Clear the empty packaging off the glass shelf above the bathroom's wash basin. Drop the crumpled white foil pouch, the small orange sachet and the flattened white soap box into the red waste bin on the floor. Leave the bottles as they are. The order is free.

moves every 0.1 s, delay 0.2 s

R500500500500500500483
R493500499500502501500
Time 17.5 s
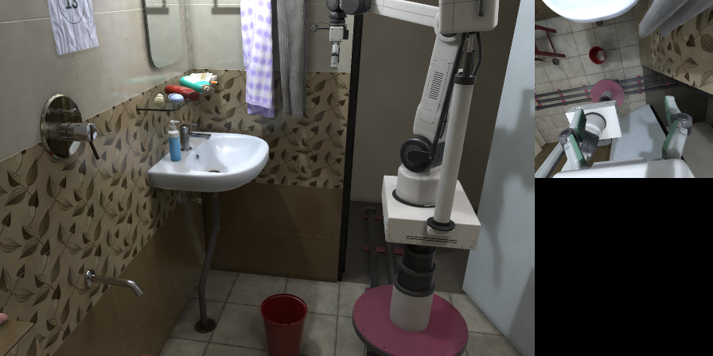C523 R570570716500600500520500598126e650522617

R482499498501506504467
R467498497501510507500
R455498496501515510471
R447497496501518512500
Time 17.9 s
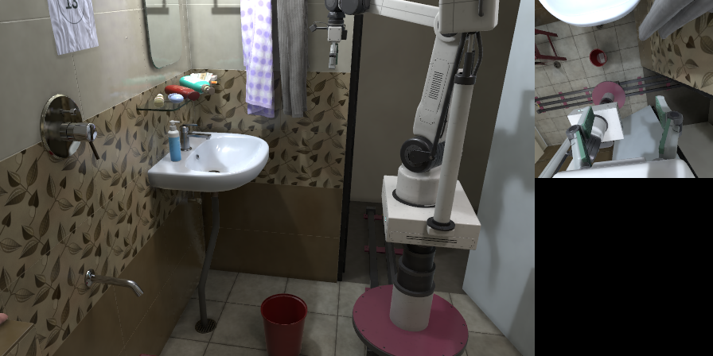C523 R566570715497600501525500597093e649522618

R444497495501520514475
R446497494501521515500
R447497495501521515474
R449497495500521515500
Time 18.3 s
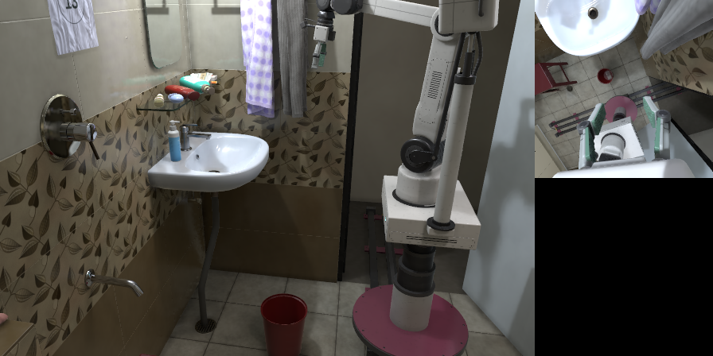C523 R548569714483599504545504589061e648522621

R450497495500521516500
R452497496499520516500
R453497495499520516500
R453497496498520516500
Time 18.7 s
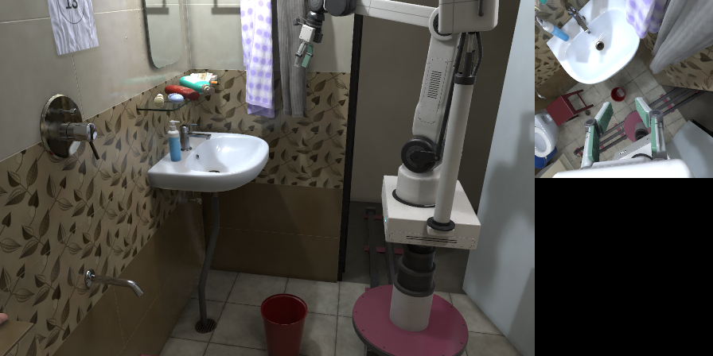C523 R531568712469594510564513576044e647521622

R453497496498520517500
R454497496498519517500
R455497496497519517500
R455497496497519517500
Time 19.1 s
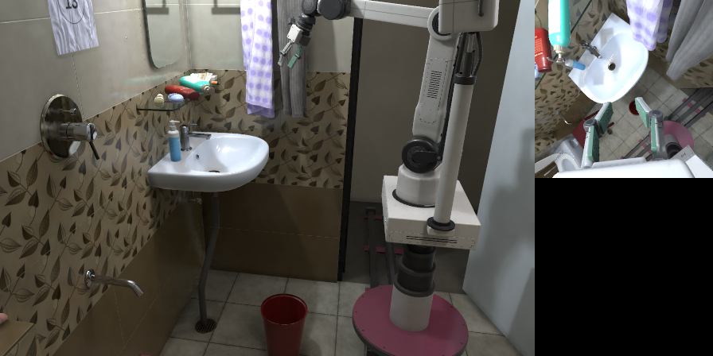C523 R516567711455588517576527559044e645521624

R456497497497518518500
R456497496496518518500
R456497496496518518500
R455497496496517518500
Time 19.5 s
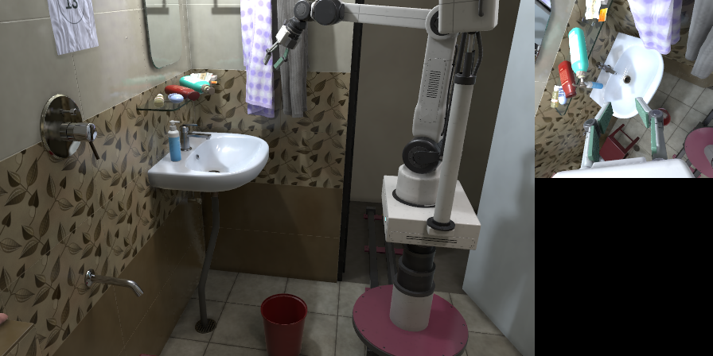C523 R501566710444579525580544541044e644521625

R454497496496517519500
R454496496495516519500
R454496496495515520500
R453496496495515520500
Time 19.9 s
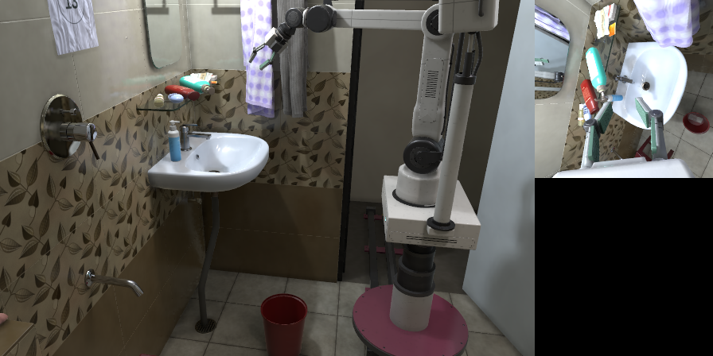C523 R486565709434568533575562523044e639521628

R453496495495515520500
R451497495495514520500
R450497495494513520500
R449498495494513521500
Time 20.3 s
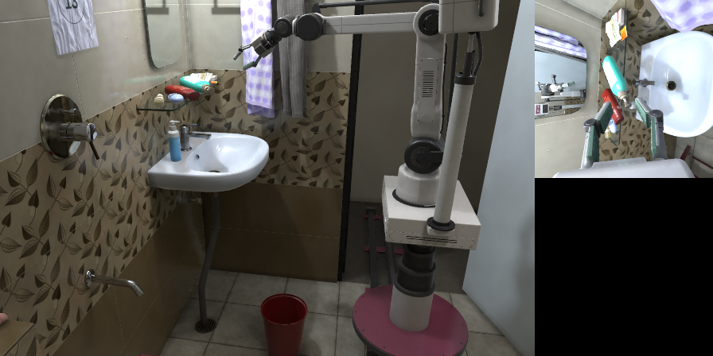C523 R470564707427554542562578506044e632522631

R447499494494512521500
R446502494495512521500
R445505494495511521500
R449507494495509519500
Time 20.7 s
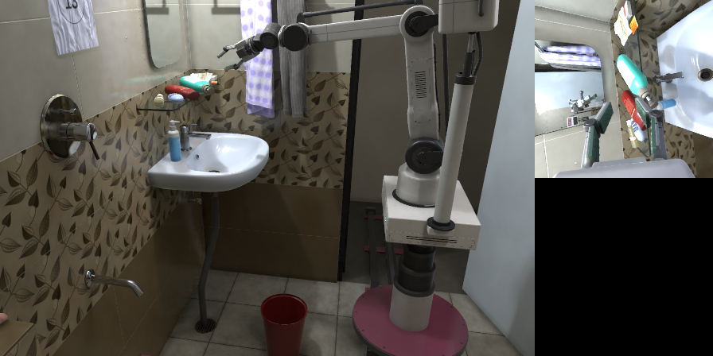C523 R452563706423540550542590493044e620524634

R458509495496507516500
R471507496497504511500
R485505498
R494502499
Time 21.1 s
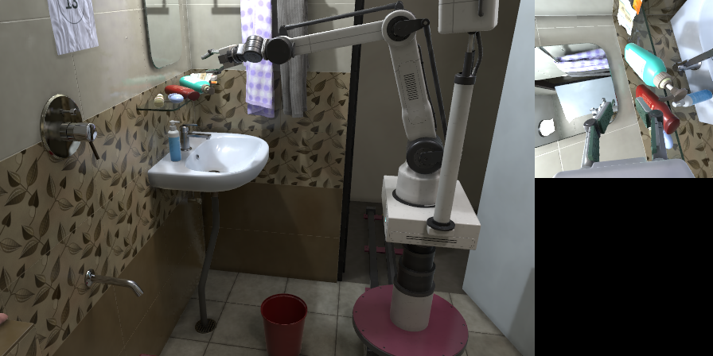C523 R437566704421527555523596486044e608527636

hold
hold
hold
B500499500
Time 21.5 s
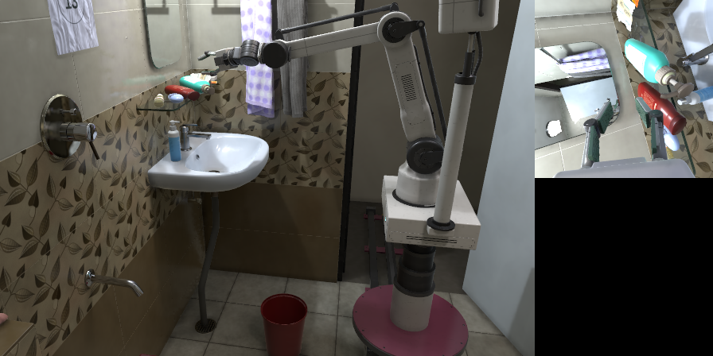C523 R436566704421526556521597485044e606528636

B500492500
B500481500
B500467500
B500456500
B501447501
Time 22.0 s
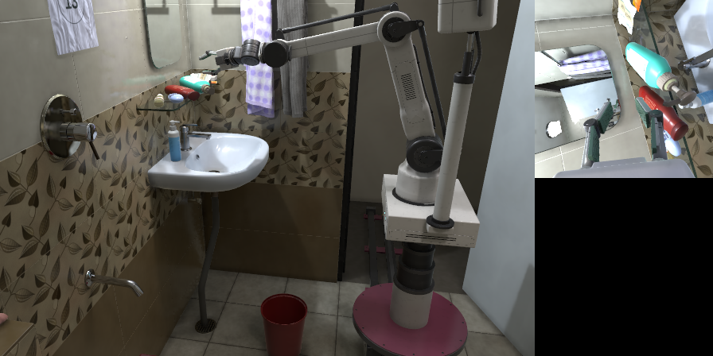C523 R437566711421526556521597485044e608527644

B501441501
B500438501
B500438500
B500441500
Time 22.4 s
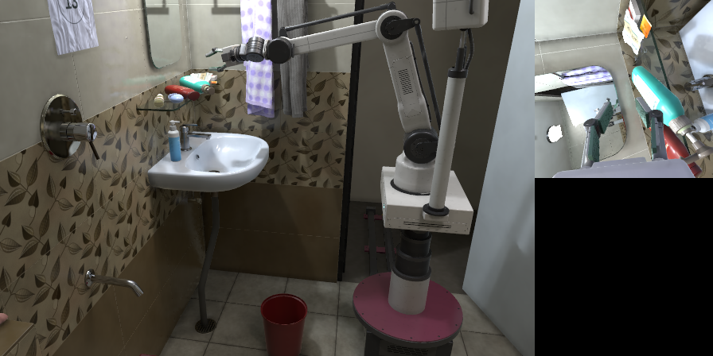C523 R442566736421526555521597485044e612528668

B500446501
B501454501
B501464500
B499475500
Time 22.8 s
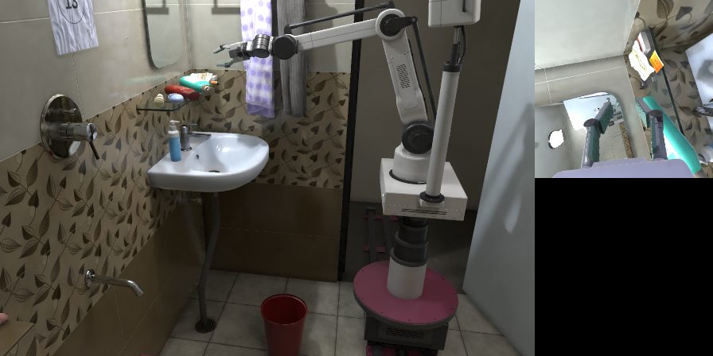C523 R447566759421526555522596485044e617527692

B499488500
hold
hold
hold
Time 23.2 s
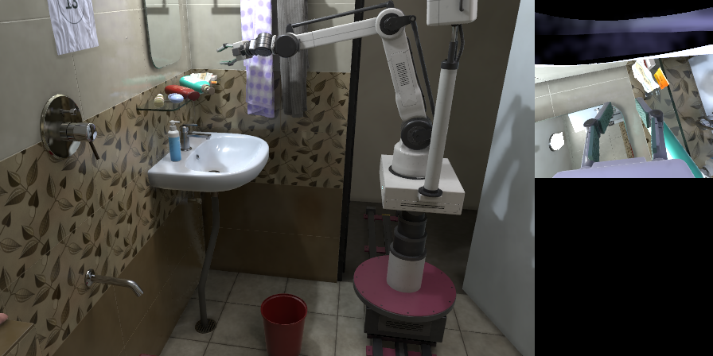C523 R448567766421526555522596485044e619527699

hold
hold
hold
R500501500
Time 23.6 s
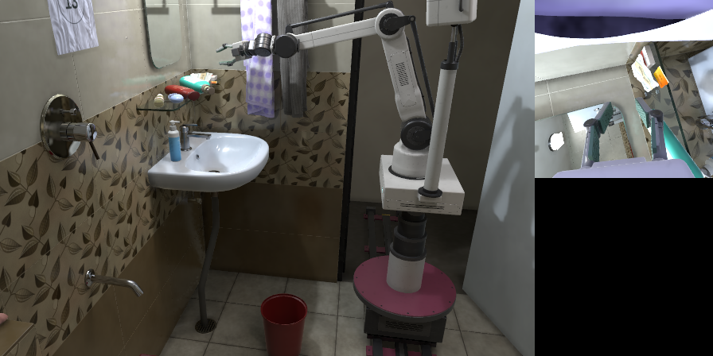C523 R448566766421526555521597485044e618527699

R500505500e500505500
R500512500e500513500
R500521500e500521500
R500529500e499526500
R500533500e499528500
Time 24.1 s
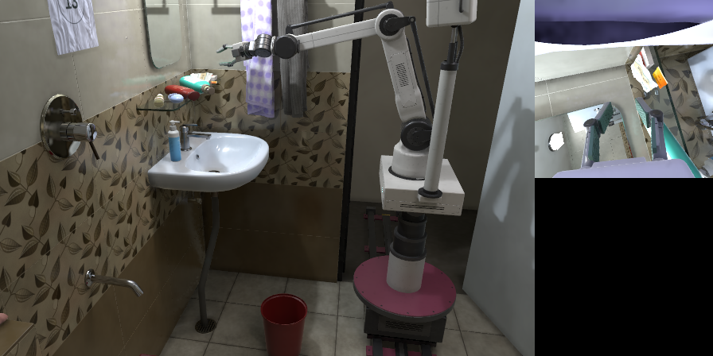C523 R448569766421526555522596485044e618531699

R500532500e499528500
R500529500e500528500
R500527500e500528500
R500527500e500528500
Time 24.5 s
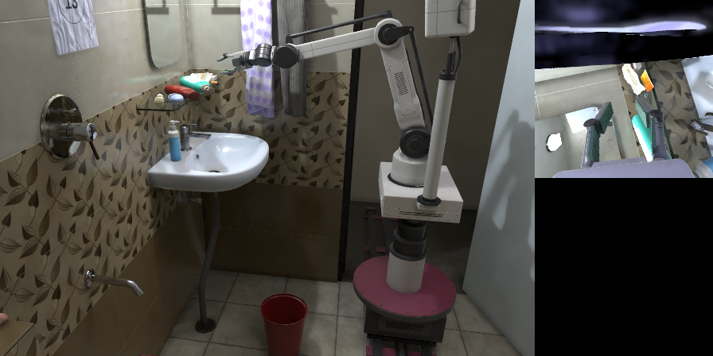C523 R448579766421526555521597485044e618540699

R500528500e500528500
R500528500e500528500
R500526500e500528500
R500520500e501527500
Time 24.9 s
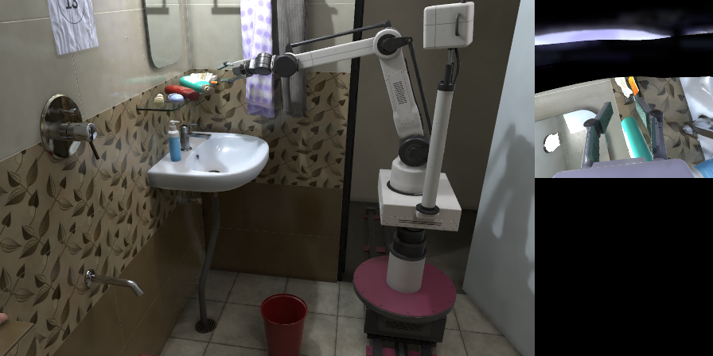C523 R448589766421526555521597485044e618549699

R500512500
hold
R500502500
hold
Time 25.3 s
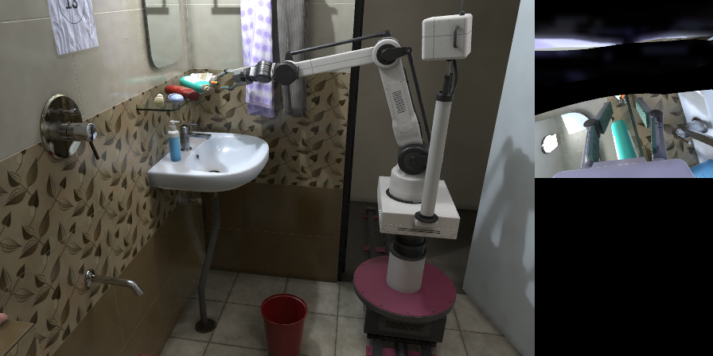C523 R448595766421526555522597485044e619556699

hold
hold
R500501500500500500495
R499501501
R498501503500500500491
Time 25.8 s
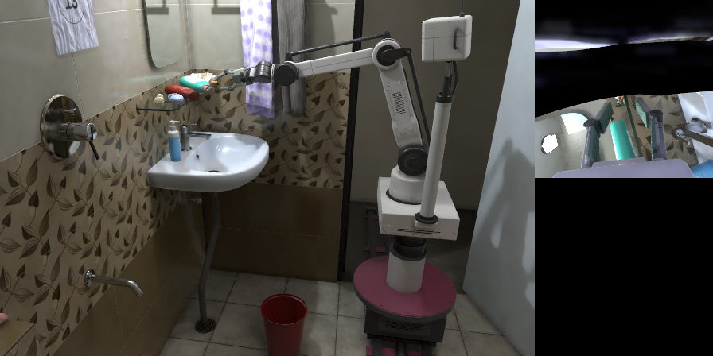C523 R448595766421526555522597485044e618556699

R496501505
R496502506500500500495
R496502506
R496502506500500500495
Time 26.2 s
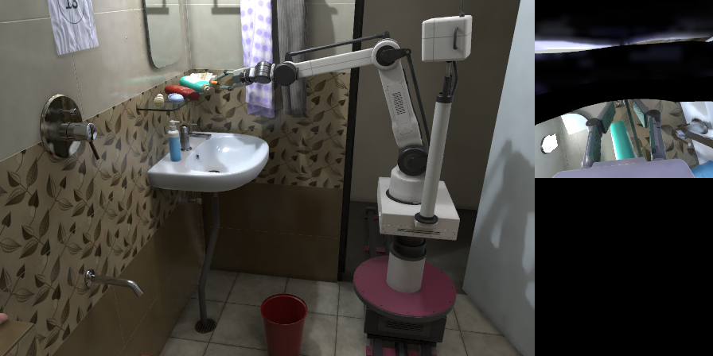C523 R447595767421526555522597485033e617557699

R496502505
R495502505500500500495
R495501506
R495501506500500500495
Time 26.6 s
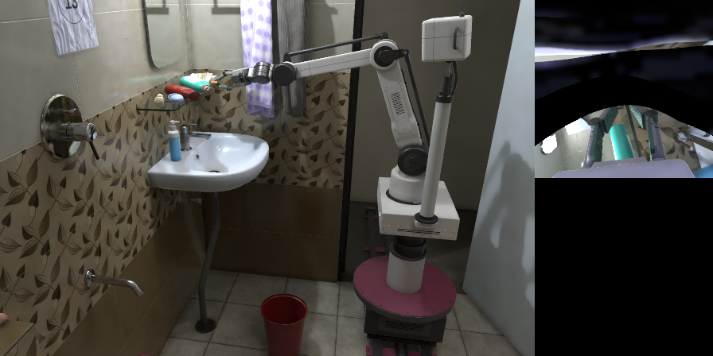C523 R446596769421526555522596485023e616557700

R496501506
R496502505
R496501505
R495501505
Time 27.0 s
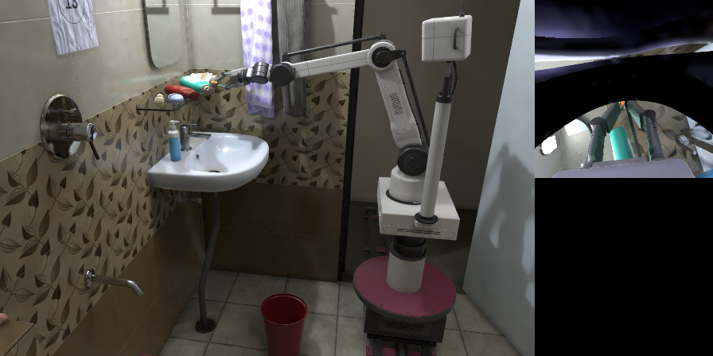C523 R444596770421526555522596485016e614558701

R495500504
R494500504
R494500504
R494500504
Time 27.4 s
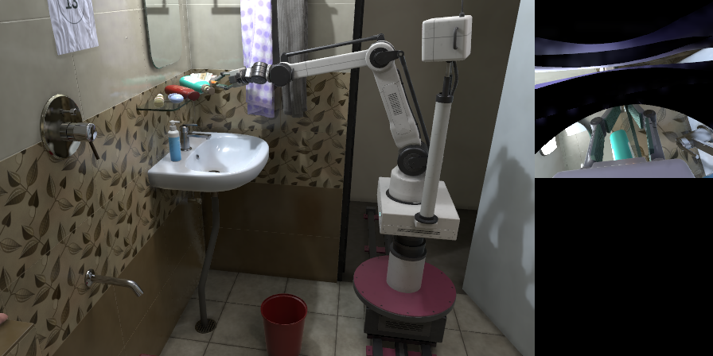C523 R443597772421526555522596485016e612559702

R495500504
R495500504
R494500504
R494500504
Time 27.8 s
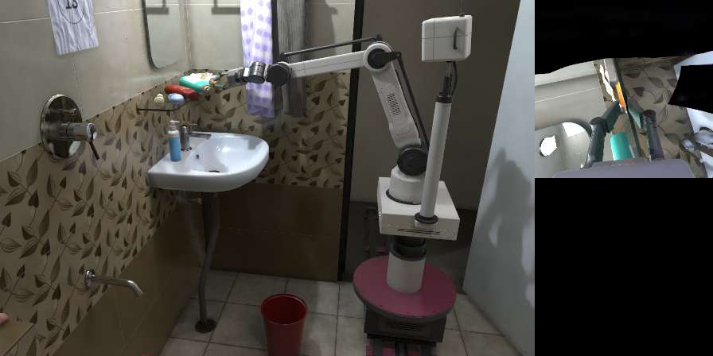C523 R441597773421526555522596485016e610560702

R500500500
hold
hold
hold
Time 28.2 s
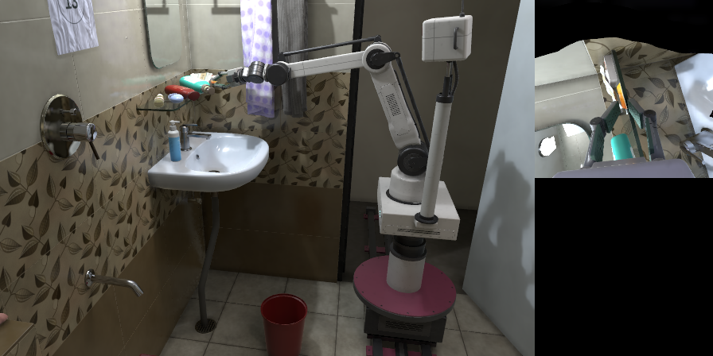C523 R440597774421527555522596485016e610560703

hold
hold
R500501499
R501501498500500500484
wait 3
